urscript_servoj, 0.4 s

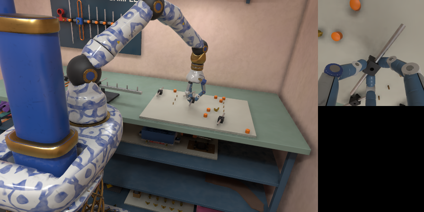R joints 39 45 -1 82 2 54 -130, 481 -342 68, 0 1 -100, 1 100 1, 24, tips 0 -17 146, 21 11 146, -18 10 147. Torso joints 532. Base. Camera -607 -417 500, 89 20 -41, 25 -97 6
servoj([0.6750, 0.7854, -0.0172, 1.4306, 0.0275, 0.9354, -2.2674])
rq_move(211)
set_thumb([0.000, -0.017, 0.146])
set_index([0.021, 0.011, 0.146])
set_middle([-0.018, 0.010, 0.147])
set_torso([0.532])
set_base([0.000, 0.000, 0.0000])

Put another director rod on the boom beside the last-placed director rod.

servoj([0.5535, 0.5471, -0.0060, 1.6137, 0.0080, 0.9894, -2.1176])
rq_move(237)
set_thumb([0.000, -0.005, 0.140])
set_index([0.003, 0.003, 0.138])
set_middle([0.000, 0.000, 0.138])
